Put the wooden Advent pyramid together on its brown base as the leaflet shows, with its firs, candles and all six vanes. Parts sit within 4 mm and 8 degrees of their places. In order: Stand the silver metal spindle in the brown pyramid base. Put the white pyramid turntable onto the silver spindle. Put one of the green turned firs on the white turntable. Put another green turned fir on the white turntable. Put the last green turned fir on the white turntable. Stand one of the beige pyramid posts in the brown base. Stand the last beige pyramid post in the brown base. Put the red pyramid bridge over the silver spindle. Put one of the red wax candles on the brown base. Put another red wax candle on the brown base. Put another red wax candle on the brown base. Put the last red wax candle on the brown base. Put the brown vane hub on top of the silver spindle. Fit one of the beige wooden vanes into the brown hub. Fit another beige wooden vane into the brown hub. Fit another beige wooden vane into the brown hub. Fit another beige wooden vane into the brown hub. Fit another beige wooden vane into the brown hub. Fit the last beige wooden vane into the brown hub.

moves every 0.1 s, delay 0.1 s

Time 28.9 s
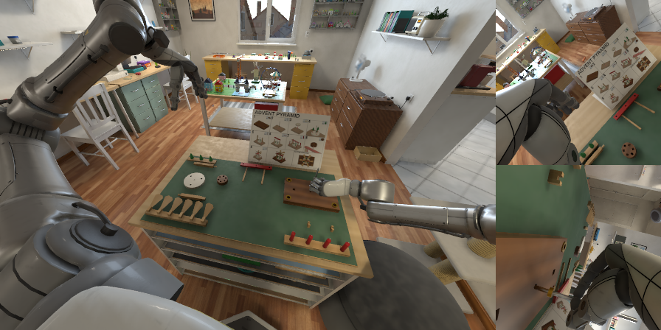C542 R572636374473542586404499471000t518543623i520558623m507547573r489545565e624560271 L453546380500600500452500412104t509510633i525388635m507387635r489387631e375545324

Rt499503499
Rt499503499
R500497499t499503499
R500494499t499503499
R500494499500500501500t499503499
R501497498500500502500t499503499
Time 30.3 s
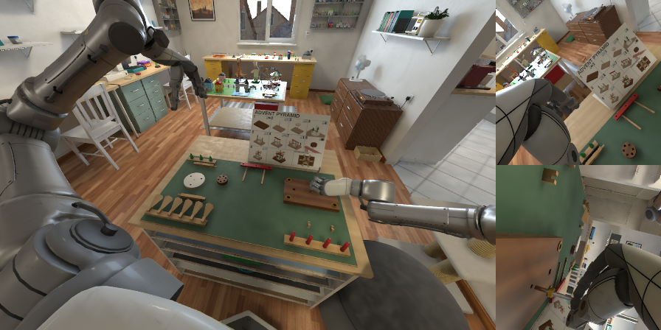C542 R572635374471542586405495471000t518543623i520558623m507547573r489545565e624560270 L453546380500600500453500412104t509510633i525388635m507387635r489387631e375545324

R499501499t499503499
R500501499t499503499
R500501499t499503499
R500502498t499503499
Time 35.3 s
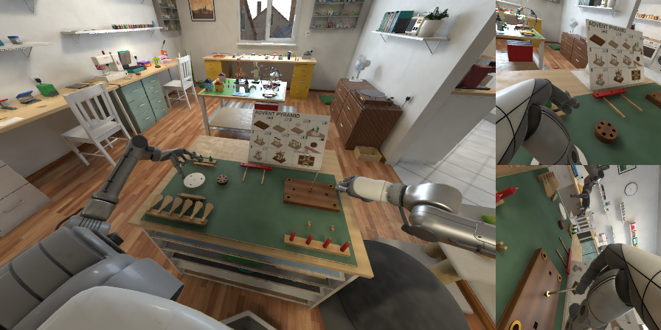C541 R589619346504581558410477538006t517535623i518567624m507547580r489544571e644555234 L430635396567569473460503408104t509510633i526388635m507387635r489457572e382612302

R520473479480522508500 L495536502501492501500
R520474479481522508500 L498523501
R522475478481522508500 L500509500
R524477477480521508500
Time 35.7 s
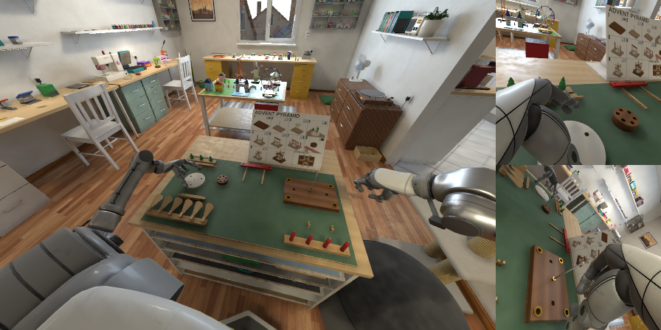C541 R598608336507595531431483571006t517535623i518567624m507547580r489544571e647549225 L428649398569569479469503405104t509510633i526388635m507387635r489457572e386619297

R524480476481520508500
R524484475483518507500
R520491479488512504500
R514495485493507502500
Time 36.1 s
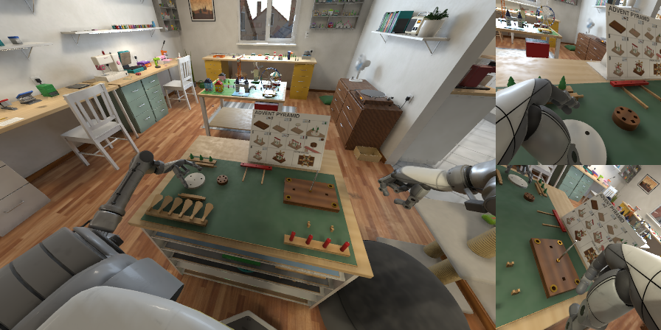C541 R608601325501600505455497589006t517535623i518567624m507547580r489544571e647538218 L428649398569570480469503405104t509510633i526388635m507387635r489457572e386619297

R507498492
hold
hold
hold
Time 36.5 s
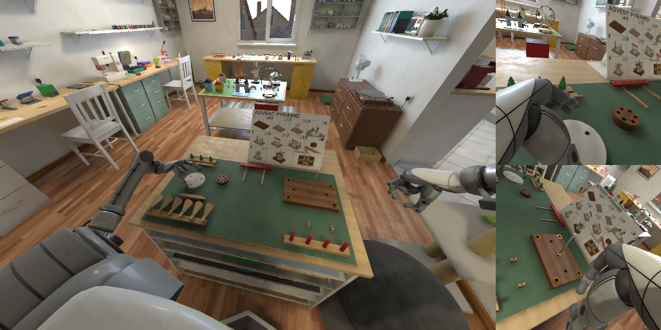C541 R610600322500600500459500591006t517535623i518567624m507547580r489544571e647536216 L428649398569570480469503405104t509510633i526388635m507387635r489457572e385619297

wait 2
L500498498
hold
L500498499
hold
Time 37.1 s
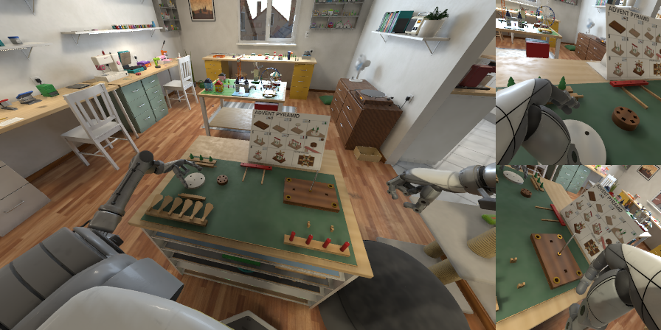C541 R610600322500600500459500591006t517535623i518567624m507547580r489544571e647536216 L428648397569570480469503405104t509510633i526388635m507387635r489457572e385619297

hold
L500505500
L499510500
L500512500
L500511499
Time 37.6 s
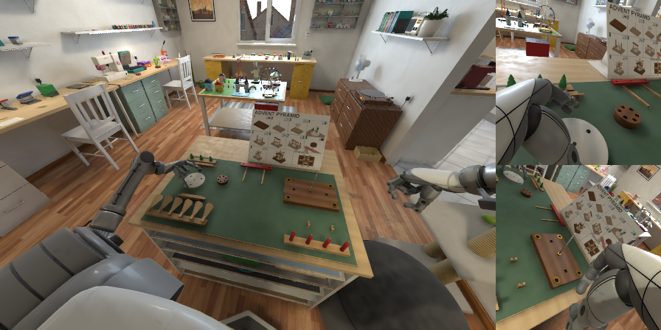C541 R610600322500600500459500591006t517535623i518567624m507547580r489544571e647536216 L428651398569570480469503405104t509510633i526388635m507387635r489457572e386619297

L500508499
L500503499
L500500499
hold
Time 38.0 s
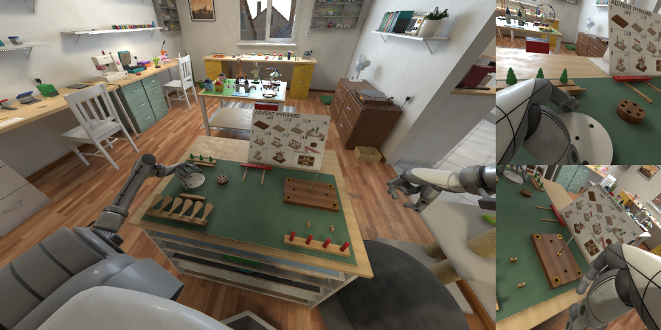C541 R610600322500600500459500591006t517535623i518567624m507547580r489544571e647536216 L428654398569570479469503405104t509510633i526388635m507387635r489457572e387620297

Lt501496501i500502501m500502500
Lt501494501i500506501m500505500
Lt500498501i500505501
Li500501499m501500500
Lm500499500
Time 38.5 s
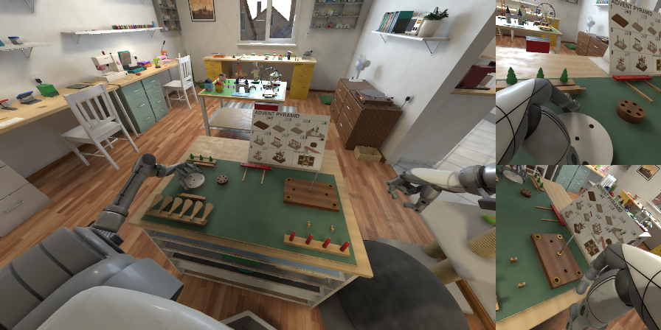C541 R610600322500600500459500591006t517535623i518567624m507547580r489544571e647536216 L428654398569570479469503405101t509510633i525396637m507389635r489457572e387620298

hold
Lt500496501i500491498m500502500
Lt500480504i500499500m500510501r500500498
Lt501463503i499510502m500518501r500500497
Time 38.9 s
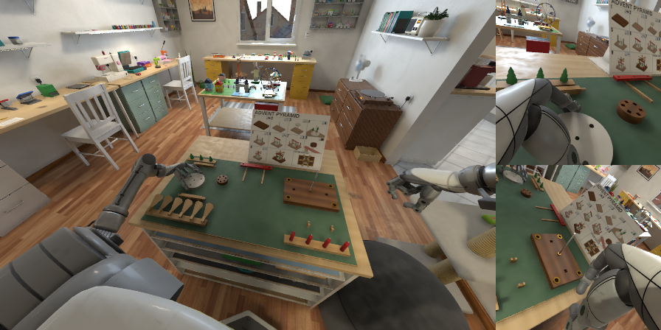C541 R610600322500600500459500591006t517535623i518567624m507547580r489544571e647536216 L428654398569570479469503405103t509510633i525394637m507388635r489457572e387620298

Lt502450500i499519503m500525500r500500497
Lt501454500m500527500r500500497
Lt500460499m500531499r500500497
L501500499t500461499m500535499r500500497
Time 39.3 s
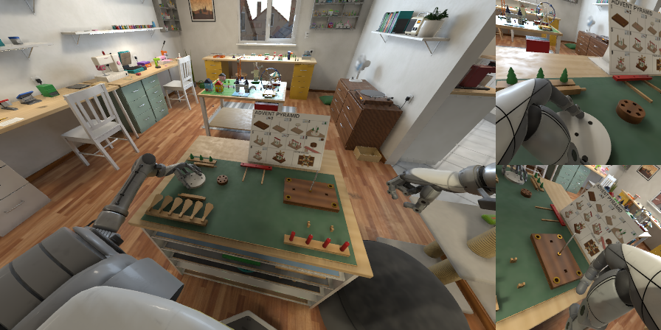C541 R610600322500600500459500591006t517535623i518567624m507547580r489544571e647536216 L428654398569570479469502405087t510500635i525409639m507384635r489457568e387620298

L501495499t500461499r500500497
L500489499t499461499r500499497
L500484499t499461499i499501500m500536499r500499497
L500484498t499462499r500499497
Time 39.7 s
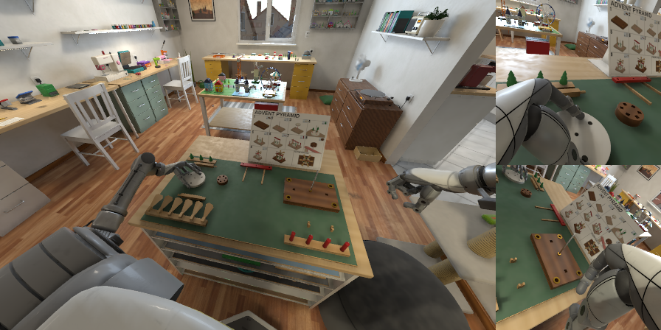C541 R610600322500600500459500591006t517535623i518567624m507547580r489544571e647536216 L428652398569570479469503405086t510499636i525411640m507384635r489456564e387619297

L500489499t499462499
Lt498462498r500499498
L500498499500500499500t498462498
L500499499t498462498r500498499
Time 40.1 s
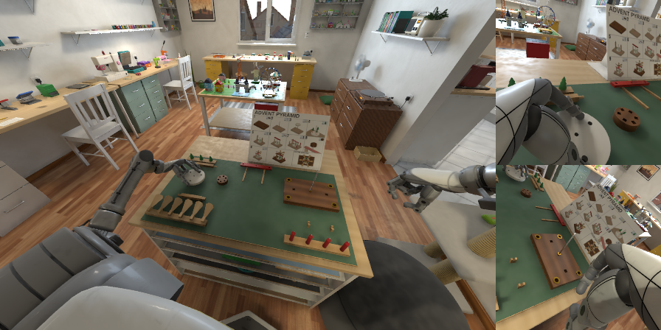C541 R610600322500600500459500591006t517535623i518567624m507547580r489544571e647536216 L428648398569570480469503405086t510499636i524411640m506384635r489455561e385618297

Lt497462498
L501498499t497462499
L505493498t497462499
L511488497500501500500t497462498
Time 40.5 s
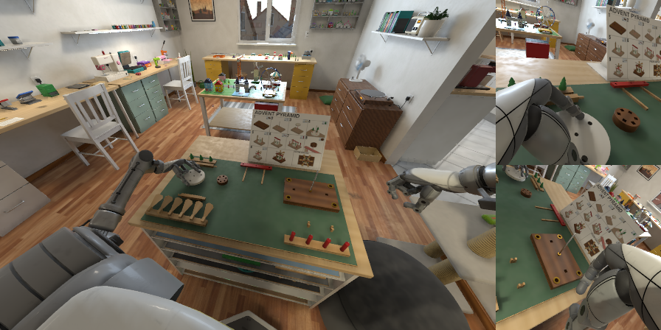C541 R610600322500600500459500591006t517535623i518567624m507547580r489544571e647536216 L428648398569569479469503405086t510500635i524411640m506384635r489453560e386619297

L523482495500503500500t496462498
L535477494500505500500t496462498
L544475493500507500500t496462498
L547476493500510500500t496462498i501500500
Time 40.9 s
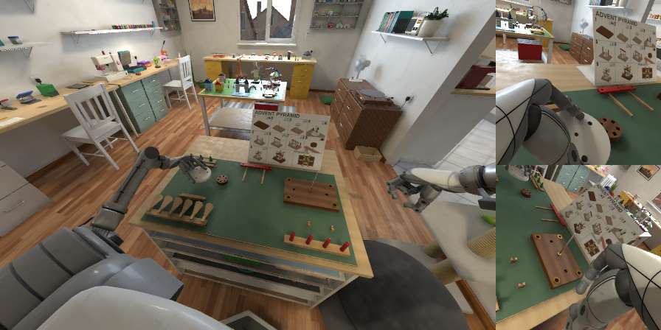C541 R610600322500600500459500591006t517535623i518567624m507547580r489544571e647536216 L439640396568569476464503407086t510500635i524411640m506384635r489453560e386618298

L549477492500511499500t495462498
L550478492500511499500t495462498
L550479492500511499500t495464499i499502500m501535500
L550479492500511499500t494464499
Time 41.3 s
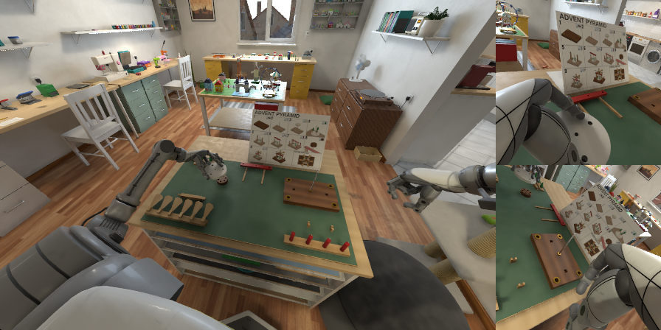C541 R610600322500600500459500591006t517535623i518567624m507547580r489544571e647536216 L460631392563569465450503414086t510500635i525411640m507384635r489453560e390618305

L550480492500511499500t494463498i499502500m500536499
L551480493500511499500t494463498
L551481492499511500500t494463498m500536499
L551482492500510500500t494463498e531498526
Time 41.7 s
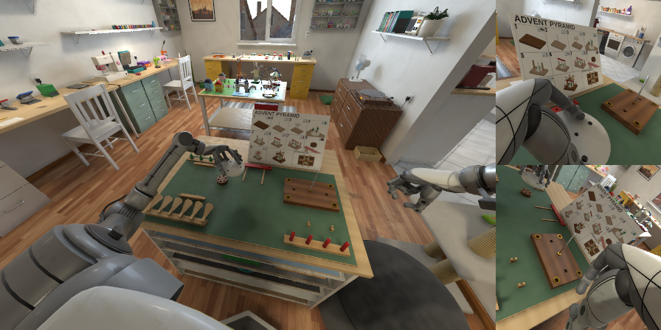C541 R610600322500600500459500591006t517535623i518567624m507547580r489544571e647536216 L482623389557568455436503423086t510500635i525412640m507384635r489453560e398616315

L551483492500510499500t493463498
L551484492500511499500t493463498
L552484491500511499500t493463498
L552484492500510499500t493463498
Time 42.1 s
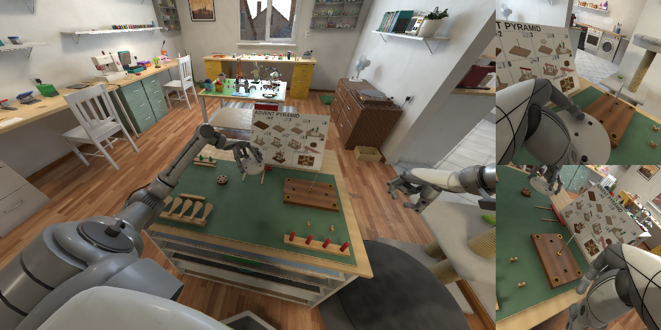C541 R610601322500600500459500591006t517535623i518567624m507547580r489544571e646536215 L504617385549568445424502435086t510500635i525412640m507384635r489453560e411615326

L552485491500510500500t492463498
L552486491500510500500t492463498
L552487492500510499500t492463498
L552488492500511499500t492463498i500501500
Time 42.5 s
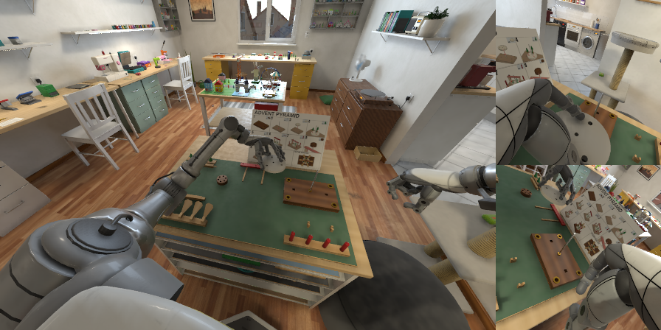C541 R610601321500600500459500591006t517535623i518567624m507547580r489544571e646536215 L526611381540567438415502447086t510500635i525412640m507384635r489453560e428611336

L552490491500511499500t491463498
L553491491500510499500t491463498
L553493491500510500500t491463498
L552496491501509500500t491463498
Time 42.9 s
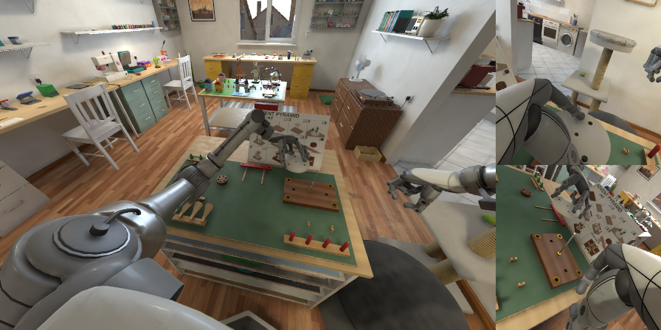C542 R610601321500600500459500591006t517535623i518567624m507547580r489544571e646536215 L548607377530566431407503462086t510500635i525412639m507384635r489453560e448604343

L549502491501507499500t490463498
L543508492501504499500t490463498
L527512495500502500500t490464498
L509512498t490464498
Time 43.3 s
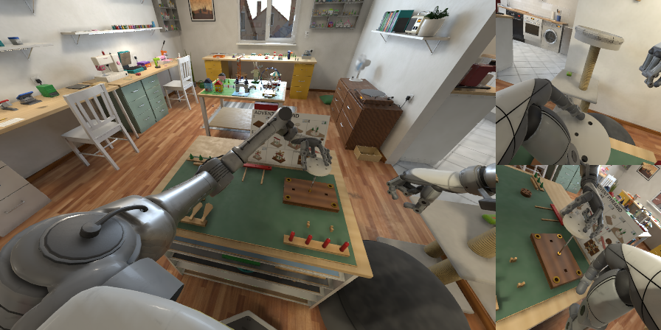C541 R610601321500600500459500591006t517535623i518567624m507547580r489544571e646536215 L568609374523566428404503472086t510500635i525412639m507384635r489453560e468597345

L499508500t489464498m501537499
L497503500t489464498i500501500
Lt489464498
L499500499t489464498
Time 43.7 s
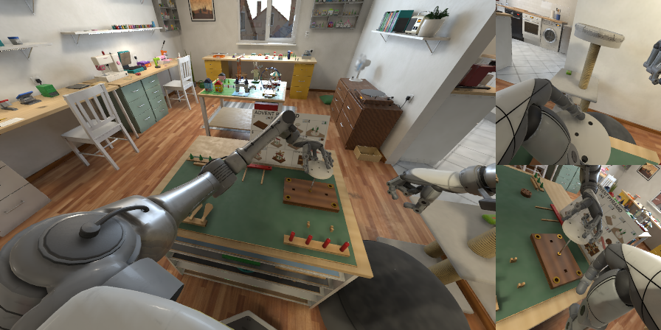C542 R610600321500600500459500591006t517535623i518567624m507547580r489544571e646536215 L569613374522566428404502472086t510500635i526412639m508384635r489453560e471597344

Lt489463498
Lt488463498m499536499
Lt488463498
Lt488464497
L498499500t488464497
L497499500t488464498
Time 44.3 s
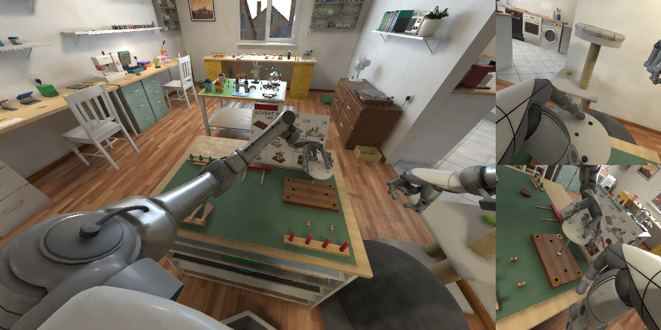C542 R610601321500600500459500591006t517535623i518567624m507547580r489544571e646536215 L569613374523566428404502472086t510500635i525412639m507384635r489453560e471597344

Lt488464498m500537499
Lt488464498
Lt488463498
Lt488463498
L498499499501500500500t488463498
L498500498502499500500t488463498
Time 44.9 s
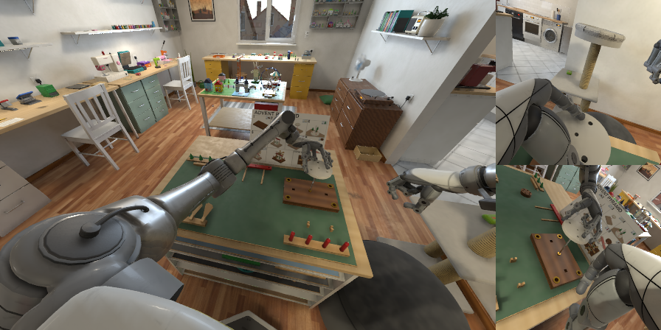C542 R610601321500600500459500591006t517535623i518567624m507547580r489544571e646536215 L569613374523566429404503472086t510500635i525412639m507384635r489453560e470598344

L498501498502498499500t488463498
L498502499t488463498
L498502499t488463498
L499502499t488463498
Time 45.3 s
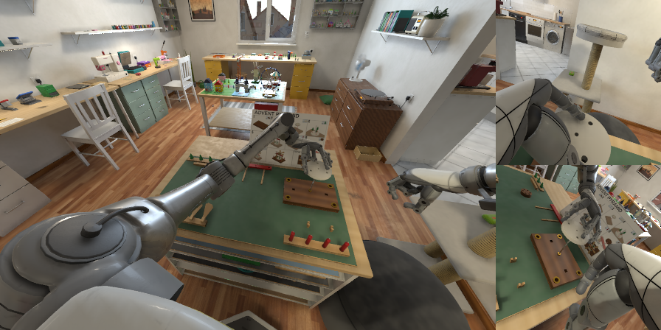C541 R610601321500600500459500591006t517535623i518567624m507547580r489544571e646536215 L569614374524568430405504470086t510500635i525412639m507384635r489453560e469599343

L499503499t488463498
Lt488463498
L498501499t488464498i501500500
Lt488464498
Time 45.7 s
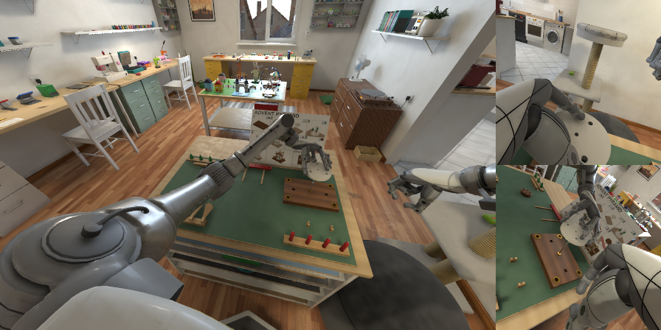C542 R610601321500600500459500591006t517535623i518567624m507547580r489544571e646536215 L569615374524567430405504470086t510500635i525412639m507384635r489453560e469600343

Lt488463498
Lt488463498
Lt488463498
L499501500t488464498
L499507500501500501500t488464498
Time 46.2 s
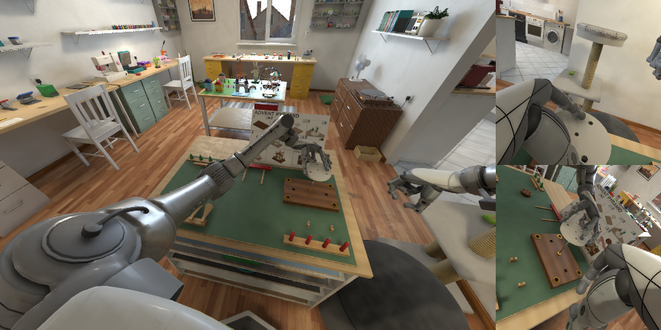C541 R610601321500600500459500591006t517535623i518567624m507547580r489544571e646536215 L569616374524567430405504470086t510500635i526412639m508384635r489453560e469600343

L499514499t488464498
L499521499t489464498i498500500m500535500
L499525500t489463498m500536499
L499526500t489463498
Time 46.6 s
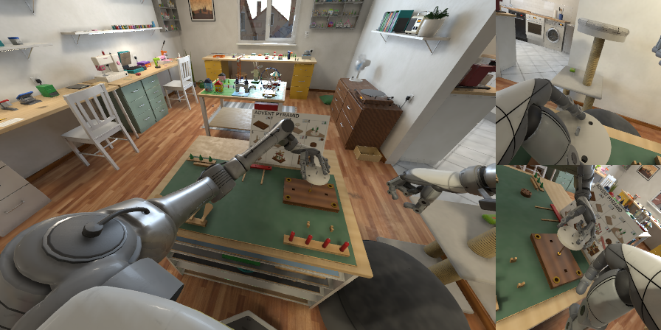C541 R610601321500600500459500591006t517535623i518567624m507547580r489544571e646536215 L569623374524568431405503470086t510500635i526412639m508384635r489453560e470601342

L499526499500500500500t489463498i499501500
L499526499t489463498
L499526499t489463498
L498526499t489463498
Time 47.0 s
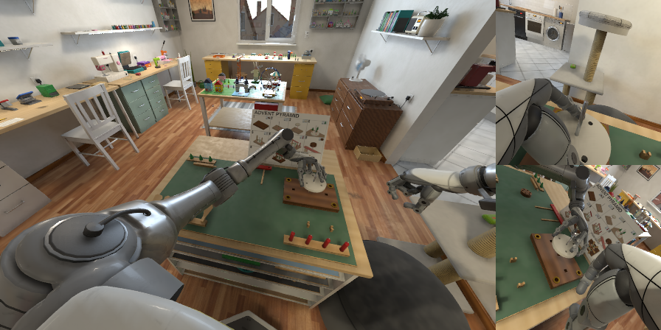C541 R610601321500600500459500591006t517535623i518567624m507547580r489544571e646536215 L569635374524568430404503471086t510500635i525412639m508384635r489453560e472604340

L498524499t489463498
L498519500t489463498
L499512499t488463498m500537499
L499504499t488463498i500501500
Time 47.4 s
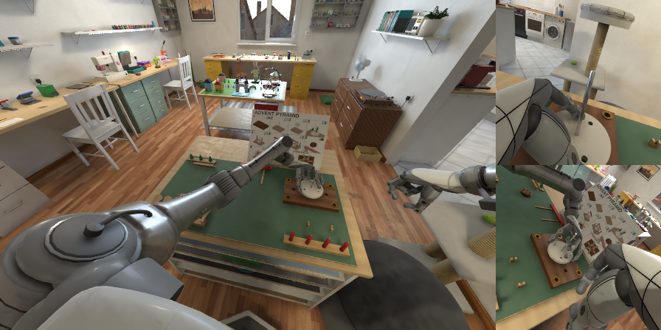C542 R610601321500600500459500591006t517535623i518567624m507547580r489544571e646536215 L569645374524568430404503471086t510500635i526412639m508384635r489453560e474605338

Lt488463498
Lt488463498
Lt488463498m499537499
Lt488464498
L499499499t488465498i499500500m499536499
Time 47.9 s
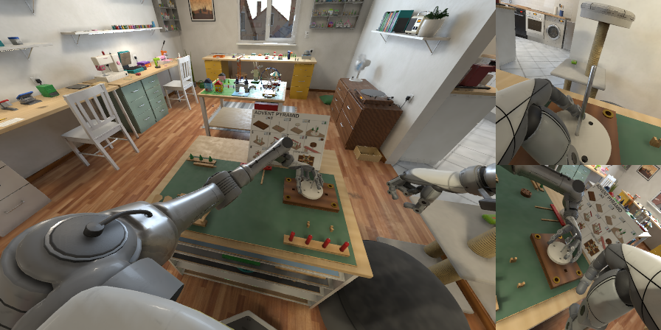C541 R610601321500600500459500591006t517535623i518567624m507547580r489544571e646536215 L569645374524568431405503470086t510500635i526412639m508384635r489453560e475605338

L500499500t487473499i500496500m500528501
L501499500t488481500i500492499m500524501
L501499500t493489501i500496500m500513502
L501499500t500498500i500504500m500501500
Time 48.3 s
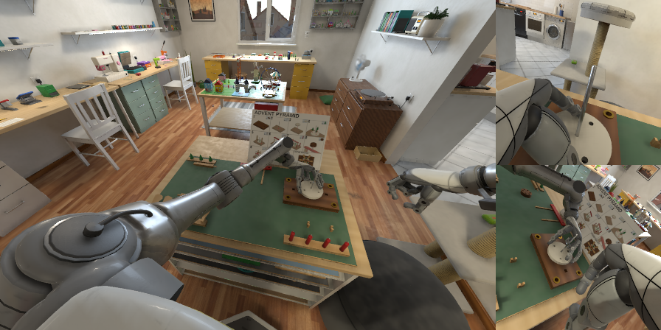C541 R610601321500600501459500591006t517535623i518567624m507547580r489544571e646536215 L570645374523568431405503470090t510503634i526408639m508386635r489453560e476605338

L501499500t500498501i500503500m500499500
L501499500t500498501i500501500
hold
L500499499t500498501
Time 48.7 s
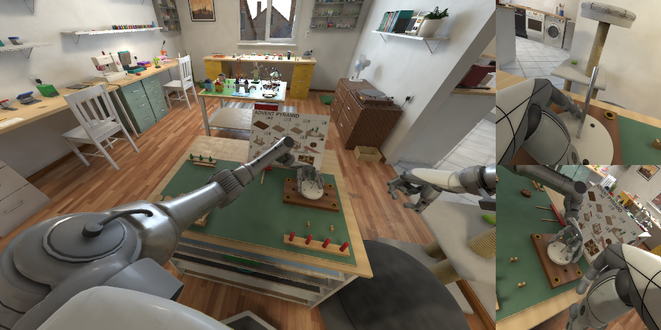C541 R610601321500600500459500591006t517535623i518567624m507547580r489544571e646536215 L570645375523568431405503470093t509507634i526410639m508385635r489453560e477604338

Lt500496501
hold
Lt501494502
Lt501493502
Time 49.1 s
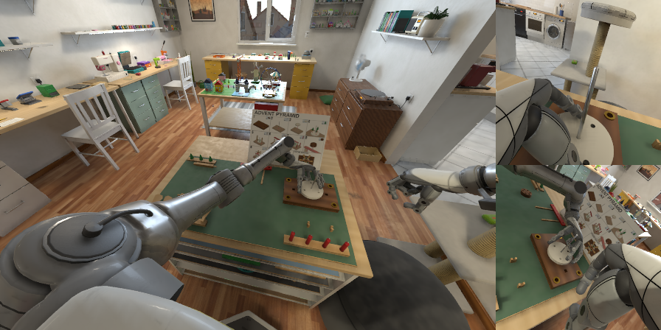C541 R610601321500600500459500591006t517535623i518567624m507547580r489544571e646536215 L570645375523568431405503470094t509508634i526410640m508385635r489453560e477604338

Lt501492502
L499496500t501491502
L498491503t501491502
L497482507t501491502
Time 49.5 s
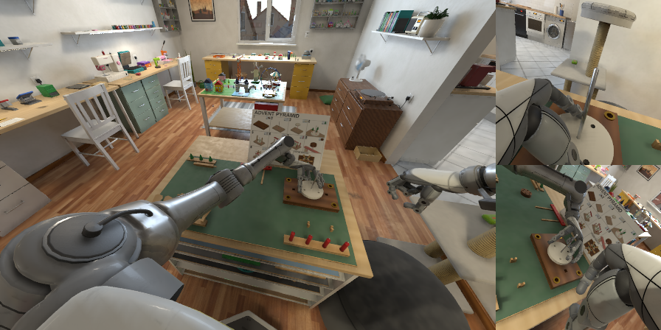C541 R610601321500600500459500591006t517535623i518567624m507547580r489544571e646536215 L570645375523568431405503470092t509506634i526410640m508385635r489453560e477603338

L495470510501500500500t501492502
L493458509503500501500
L490451504506500502500t499505499i500491499m499501500r500502504
L487448499508500503500t499510498i500485498r500501505
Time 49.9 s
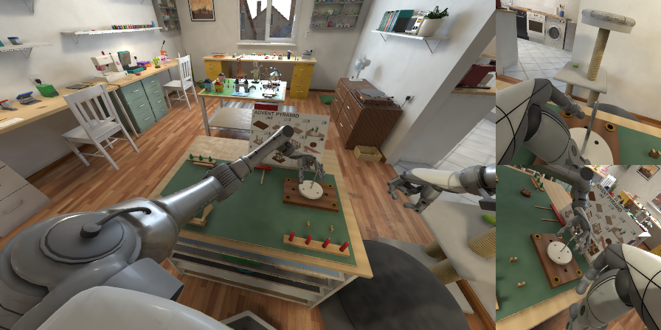C542 R610601321500600500459500591006t517535623i518567624m507547580r489544571e646536215 L568631379523571433405502470085t510498636i526410639m508385635r489453560e474600341

L486448494509500503500t499510498i500483497m499502500r500501506
L484450489509500503500t499506498i500488497r500501506
L480453484509500504500i500492498r500501505
L475458478509501504500i500496499r500501504
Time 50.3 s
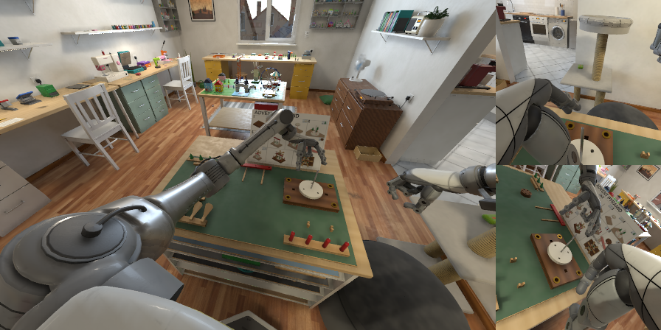C541 R610601321500600500459500591006t517535623i518567624m507547580r489544571e646536215 L562610377519581444405502470103t509509633i526391636m507387635r489455568e465598345

L471466472508501504500t500501500i500498499r500501502
L468476468508501503500
L467489466507501503500
L471499471505501503500i500499500
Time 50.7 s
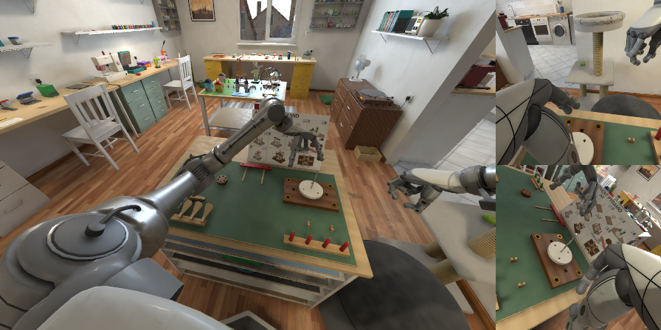C541 R610601321500600500459500591006t517535623i518567624m507547580r489544571e646536215 L550598365515589456405501470104t509510633i526389635m507387635r489457571e452598347

L479504480503501502500
L488505489
hold
hold
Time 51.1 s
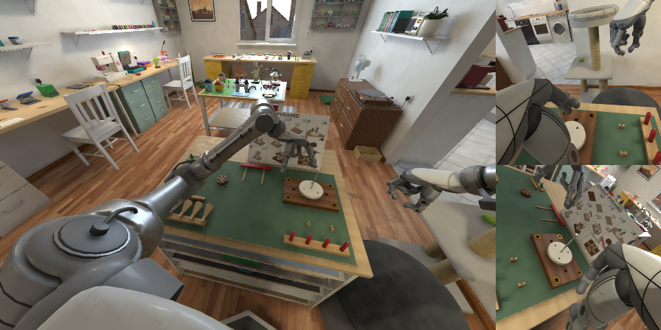C541 R610601322500600500459500591006t517535623i518567624m507547580r489544571e646536215 L542599358513591460404501470104t509510633i526388635m507387635r489457571e443602344

L499499499500500500500
hold
hold
R499499499 Li499500500m500501500
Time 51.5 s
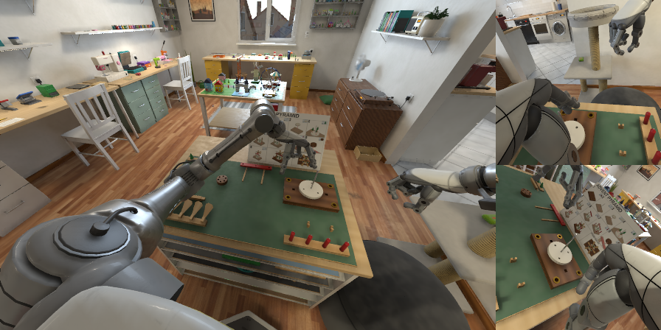C541 R610601321500600500459500591006t517535623i518567624m507547580r489544571e646536215 L542599358513591460404501470104t509510633i526388635m507387635r489457571e443602344

Li497500500m499515499
Li494500500m498542488
Li492500500m499558463
Lm501547450
Li496500500m502522460
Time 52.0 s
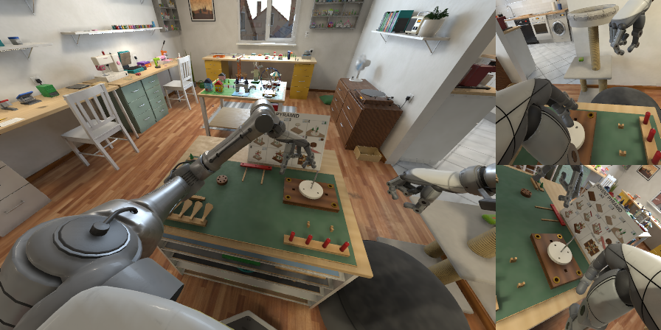C541 R610601321500600500459500591006t517535623i518567624m507547580r489544571e646536215 L542600358513591460404501470084t509510633i520388635m505431621r489457571e443602344

hold
Lm500501494
hold
hold
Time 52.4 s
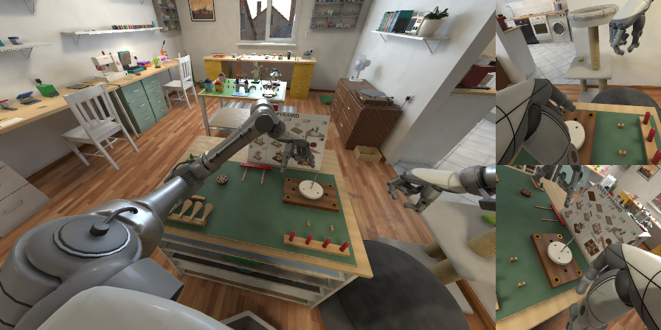C541 R610601321500600500459500591006t517535623i518567624m507547580r489544571e646536215 L542599358513591460404501470073t509510633i516388634m507453581r489457571e443602344

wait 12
L498499500t500498501i500502501
L493500504t501495500i500508501
L485500510501499501500t501491501i500511501
L474501519501497501500t502490500i500510500
L464502526502496502500i500505499
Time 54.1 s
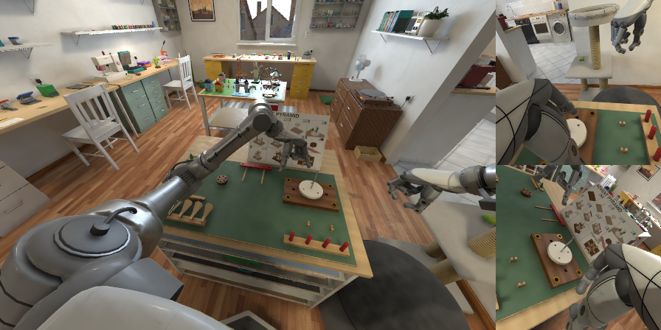C541 R610601321500600500459500591006t517535623i518567624m507547580r489544571e646536215 L539600361513591461405500470064t509505634i516397637m506453581r489457571e441602344

L457504530503494502500t501496499i500505499
L456506532505493503500t501494500i500508500
L456508532505492503500t501491500i500510500
L457508531505492504500t502489500i500511500
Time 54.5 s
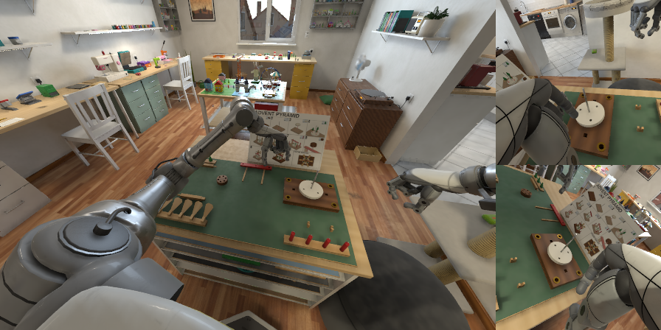C541 R610601321500600500459500591006t517535623i518567624m507547580r489544571e646536215 L523602373513593466407499462051t511496634i516405635m506453581r489457571e428600343

L457510531504492504500t502489500i500511500
L457511531504493503500t502489500i500511500
L457512531505493503500t501491500i500511500
L457512531505492504500t501492500i500506500
